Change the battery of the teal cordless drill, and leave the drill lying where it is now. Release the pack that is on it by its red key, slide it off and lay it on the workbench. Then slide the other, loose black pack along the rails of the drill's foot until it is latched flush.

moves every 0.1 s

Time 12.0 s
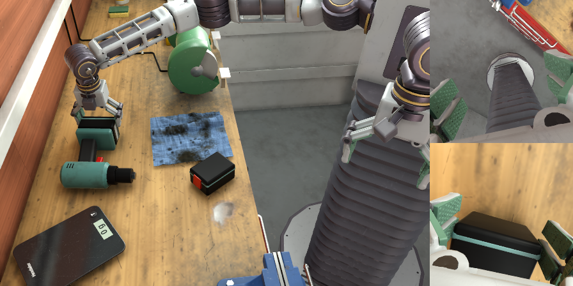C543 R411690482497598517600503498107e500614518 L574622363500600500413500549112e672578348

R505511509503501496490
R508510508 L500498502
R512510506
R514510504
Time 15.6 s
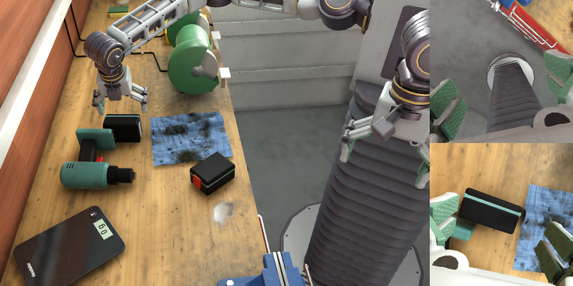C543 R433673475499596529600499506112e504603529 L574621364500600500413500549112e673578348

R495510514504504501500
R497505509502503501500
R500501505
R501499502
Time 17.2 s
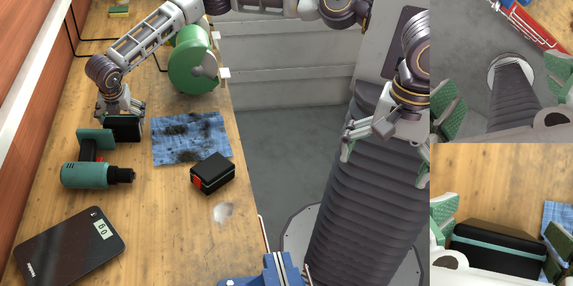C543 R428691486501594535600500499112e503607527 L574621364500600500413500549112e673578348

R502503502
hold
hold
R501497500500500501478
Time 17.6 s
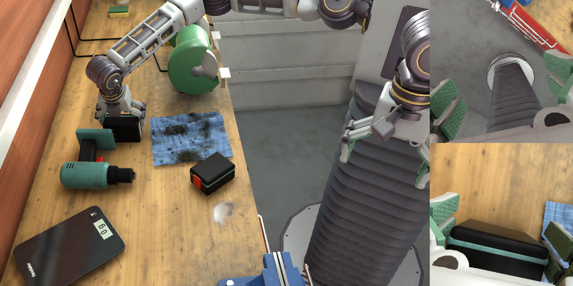C543 R428692486500594535600500499111e503608527 L574621364500600500413500549112e673578348

hold
hold
hold
R501498501
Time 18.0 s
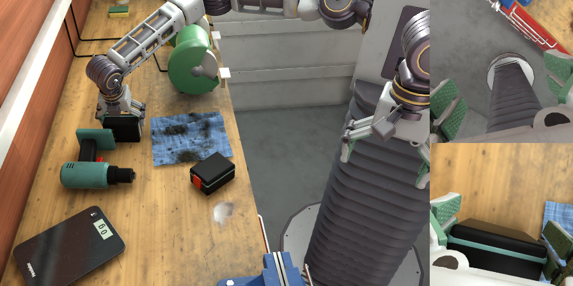C543 R428692486500594535600500499108e503608527 L574621364500600500413500549112e673578348

R501494501
R501488501
R502477500
R502467500
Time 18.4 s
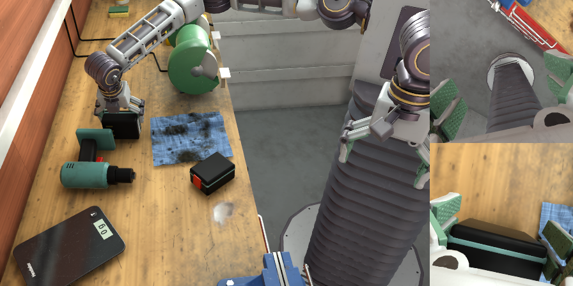C543 R428687486500594535600500499108e503606528 L573621364500600500413500549112e673578348

R502455500
R503449499
R506448491499497500500
R511453480499494499500
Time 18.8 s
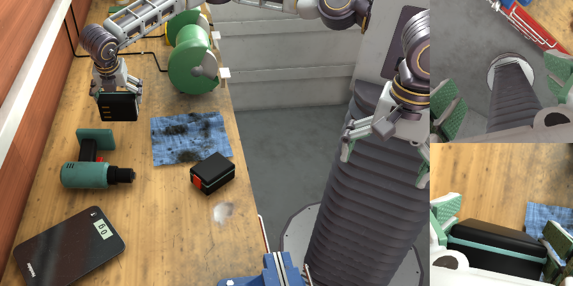C543 R429670484499594535600500501108e505601531 L574621364500600500413500549112e673578347

R516463468499491500500
R521473458499488500500
R524483453499487500500
R524490451498487499500
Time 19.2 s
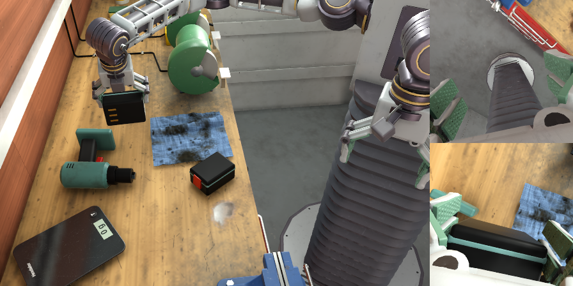C543 R437658467494594533598500517108e503604528 L573621364500600500413500549112e673578348

R524498451498486500500
R524505452499486500500
R524511453499487500500
R523516455499487500500
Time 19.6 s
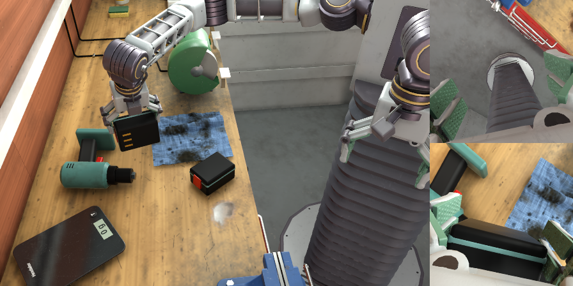C543 R447663443487594531592500539108e500613518 L573621364500600500413500549112e673578348

R522522457499487500500e496521472
R522526459500488500500e497520471
R520529462500489500500
R519531465499490500500
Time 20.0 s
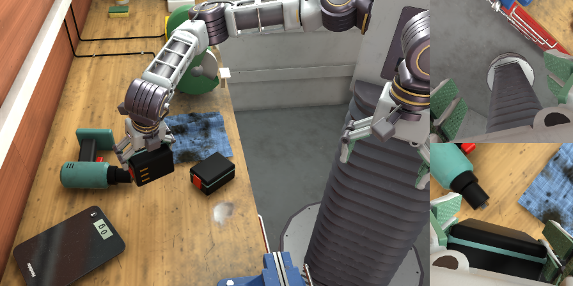C543 R455676425481594529583500555108e498622506 L574621364500600500413500549112e673578348

R515530471499492500500
R512528479499494500500
R508523489
R504518496499498500500
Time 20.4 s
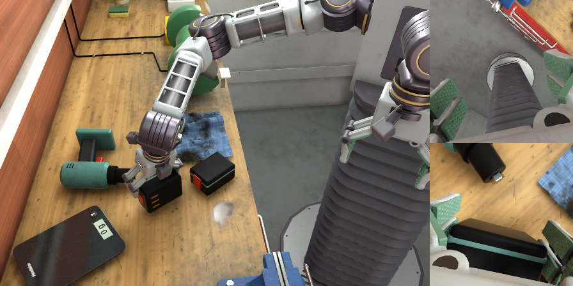C543 R459689417479594528579500561108e499628499 L573621363500600500413500549112e673578348

R502512500
R502506501
R502500501
R502498500
hold
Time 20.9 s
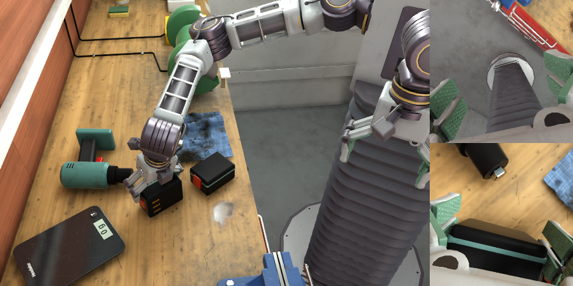C543 R459692417479594527579500562108e500630498 L574621364500600500413500549112e673578348

hold
R501496501500500500500
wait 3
R502496500
R502498500500500500510
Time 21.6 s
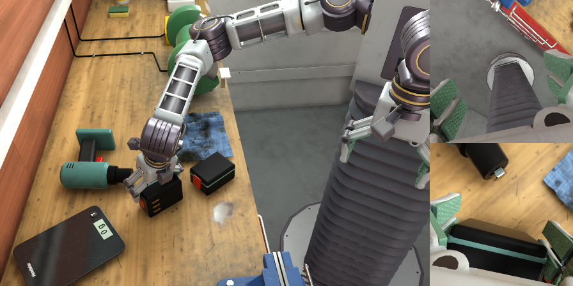C543 R459692417478594528578500562108e500630498 L573621364500600500413500549112e673578348

hold
hold
hold
R502498501
R502494500
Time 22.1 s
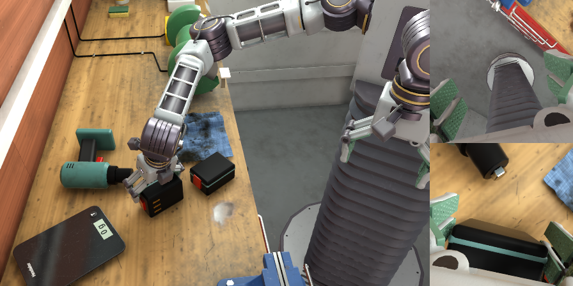C543 R459692417478594528578500562112e500630498 L574621364500600500413500549112e672578348

R503489499499501500500
R504482497
R505476496
R506467494
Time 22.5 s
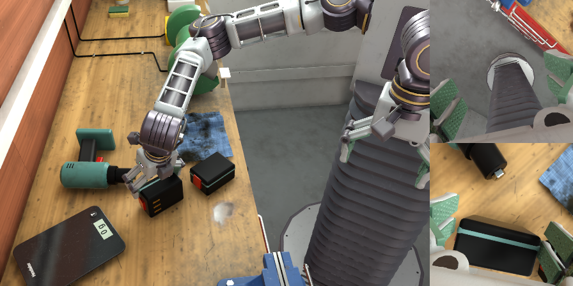C543 R460686416479594527579500561112e499628498 L574621364500600500413500549112e672578348

R510464495501499501500
R522471499504499503500
R535484503506499505500
R545497504508498507500e500502492
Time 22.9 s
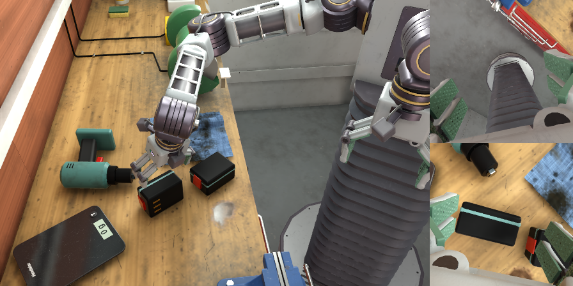C543 R469674414475592531578501562112e499626497 L574621364500600500413500549112e672578348

R547506504509498508500e500501488
R542508503509498507500e498493486
R534506503507499505500e496484485
R530505503506500504500e496482483
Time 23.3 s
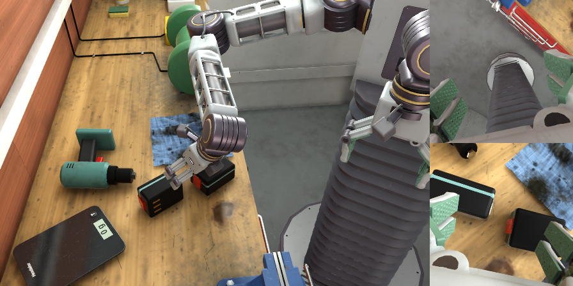C543 R486677416464584540576501565112e498623493 L574621364500600500413500549112e672578348

R530505503506499504500e497482481
R532505503506499504500e498482478
R531504503506499504500e499482475
R531505503506499504500e500482474
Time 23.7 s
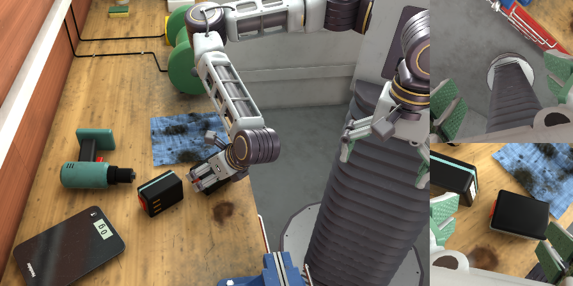C543 R499680417458578547575501566112e497615484 L574621364500600500413500549112e672578348

R532505503506499504500e502484471
R528503503505499504500e504487471
R520502503504500503500e503492480
R511500502502500501500e503496486
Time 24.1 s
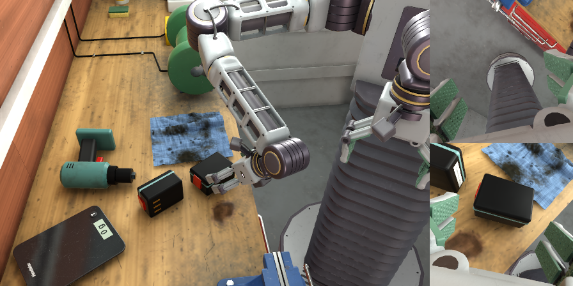C543 R509682417453571552574501567112e497609474 L574621363500600500413500549112e672578348

R505500501501500500500e501498494
hold
hold
hold
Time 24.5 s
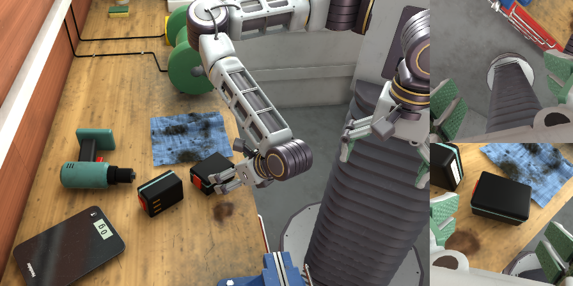C543 R510683418453571552574500567112e498608473 L573621364500600500413500549112e672578348

hold
R498501502
R493505504e500495499
R490510508e500492499
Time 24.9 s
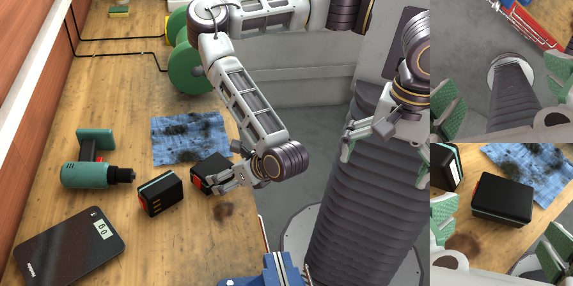C543 R508685419453571552574500567112e497607474 L574621364500600500413500549112e672578348

R489514511500500501500e499492502
R489515513e499494503
R489514513e499498505
R491514512e499502505
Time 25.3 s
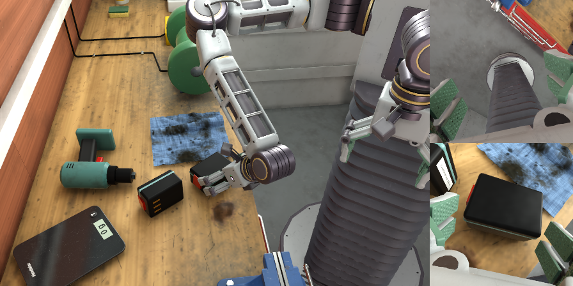C543 R503691423452570553574500567112e497605476 L574621364500600500413500549112e672578348

R492513510e499503505
R494509508e499503505
R496506506
R499503504
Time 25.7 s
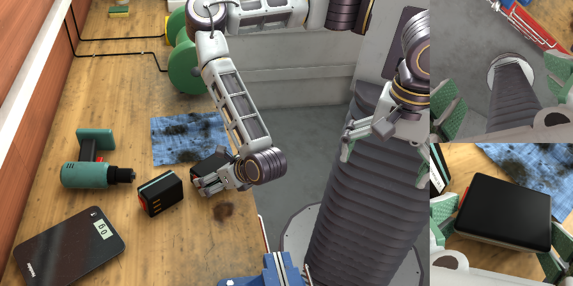C543 R500697427452570553574500567112e497606479 L574621364500600500413500549112e672578348

hold
hold
R501498500500500500478
hold
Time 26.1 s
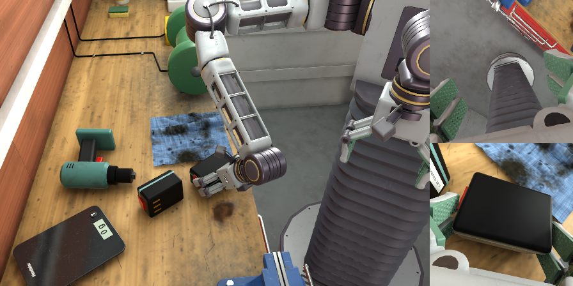C543 R500697427452570553574500567110e497606479 L574621364500600500413500549112e672578348

hold
R501498500
hold
R501493501
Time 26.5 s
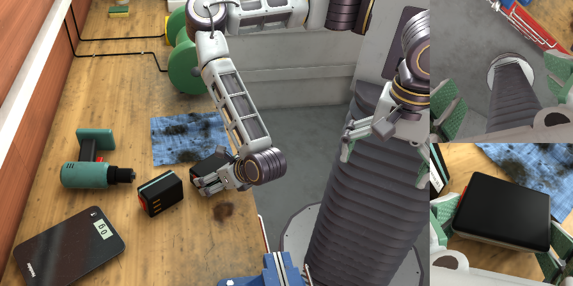C543 R500696427453570553574500567108e497606479 L574621364500600500413500549112e672578348

R501487501
R501478500
R502473500
R502474500
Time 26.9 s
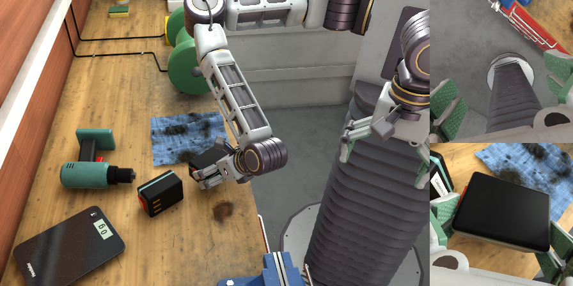C543 R500690427453571552574500567108e496604482 L573621364500600500413500549112e672578348

R502480500
R502489500
hold
hold
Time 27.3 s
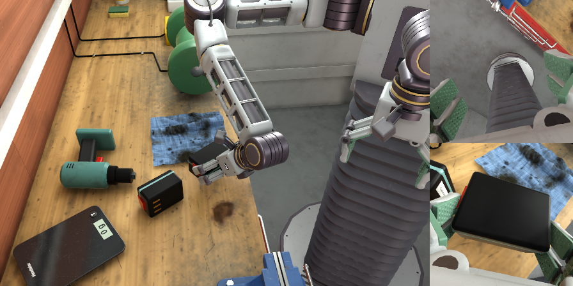C543 R500685427453571552574500567108e496603483 L573621364500600500413500549112e672578348

hold
R498495503498501500500
R494492506495501500500
R487489510491502500500
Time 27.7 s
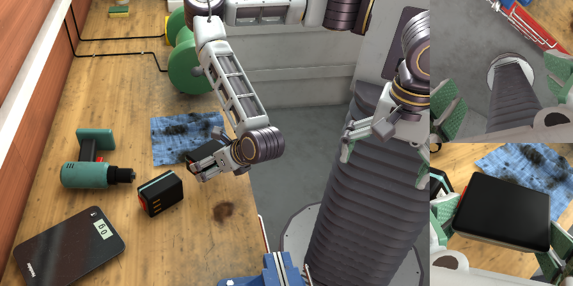C543 R497684429454574549575503566108e496602487 L574621363500600500413500549112e672578348

R482486514488503499500
R478485517486504498500e503496550
R477485518485505498500e506500553
R477485518484505498500e512505554
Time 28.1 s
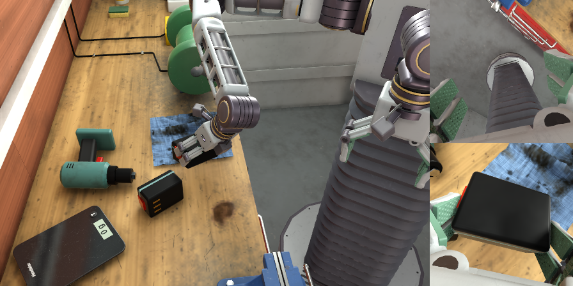C543 R487679436459585534579515559108e497602510 L573621364500600500413500549112e672578348

R477486518484505498500e515508553
R476486518484505498500
R475486519484505497500
R473486521482506495500
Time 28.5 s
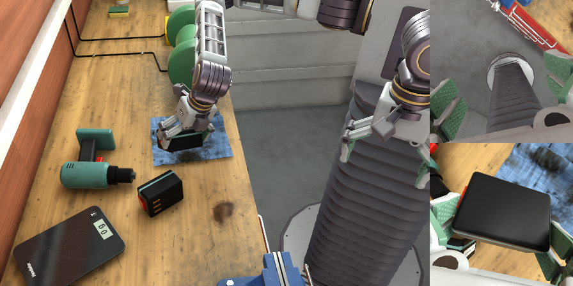C543 R476675445466593514584524548108e506606533 L574621364500600500413500549112e673578348

R471486523481507494500e527505545
R467485525480507494500e529503541
R464485527479507494500
R462485527477508492500
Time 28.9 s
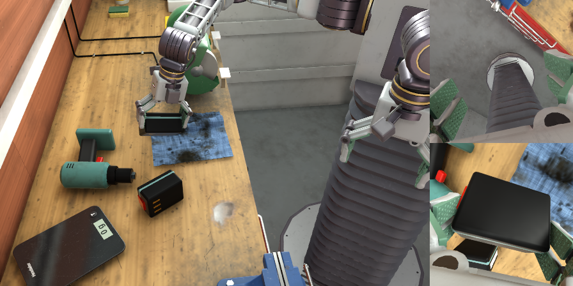C543 R461671456476596486591527530108e519609552 L574621364500600500413500549112e673578348

R463485527477509491500
R464487527478508490500e516513513
R465489526479507490500e509514506
R469490523482507491500e504513501
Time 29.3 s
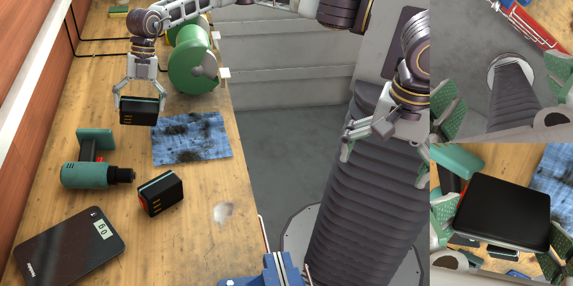C543 R445667468488590457598519511108e527615559 L573621364500600500413500549112e673578348

R476492519485506493500
R484492513490504495500
R491495510494502497500
R497494504497501499500
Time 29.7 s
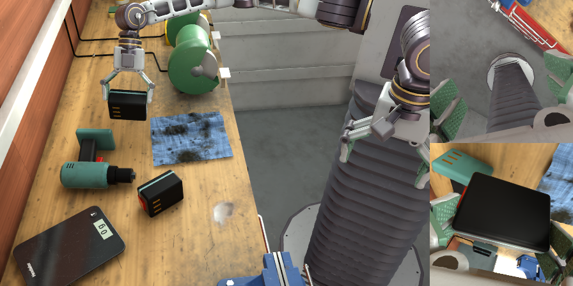C543 R438666473492583446599513504108e528618559 L573621364500600500413500549112e673578347

hold
R502496500
hold
R502496501499500500500
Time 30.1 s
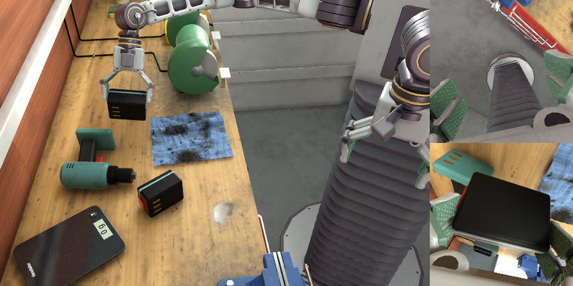C543 R438666473492583445599512504108e528618559 L574621364500600500413500549112e673578347

Re498497499
R502497501e496490499
Re495485499
hold
